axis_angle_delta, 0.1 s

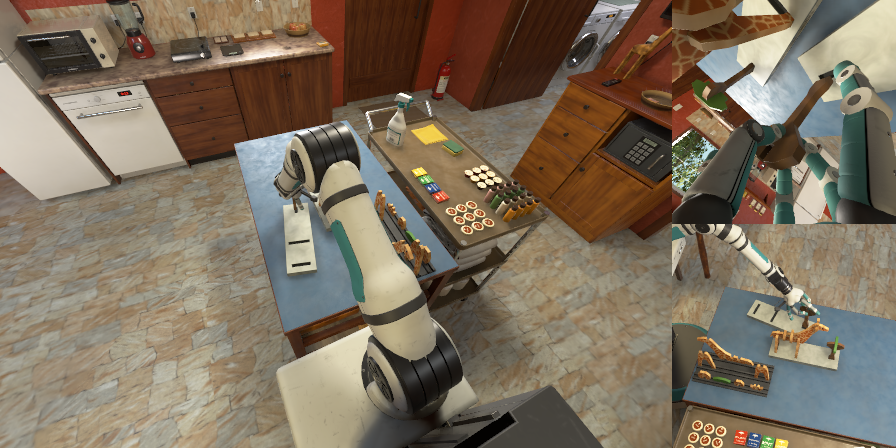R 822 -13 170, 68 -18 -71, 26 97 0, 8, tips 0 -10 146, 89 -29 145, 6 11 145, -7 11 145, -89 -29 145. Base. Camera 14 156 929, 57 -26 -78, -41 -91 0

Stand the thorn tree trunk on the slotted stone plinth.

position: 0.0 0.1 -0.2; rotation: 0.39 -0.40 0.83 0.1; gripper: 1.9; thumb: 0.0 3.1 -2.6; index: 0.0 0.0 0.0; middle: -0.9 -2.7 -2.1; ring: 0.9 -2.6 -1.9; little: -0.1 0.0 0.0
base: 0.0 0.0 0.0
